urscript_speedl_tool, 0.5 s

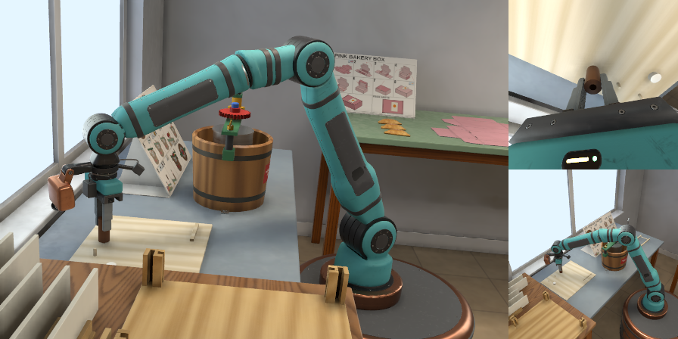R -321 583 1272, 0 100 0, 63 1 -77, 27. Base. Camera 645, 2 31 95, 100 -8 0

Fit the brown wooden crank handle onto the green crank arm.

speedl(in_tool([0.120, -0.057, -0.174, -0.01, 0.00, 0.19]), a=5)
rq_move(255)
set_base([0.000, 0.000, 0.000])
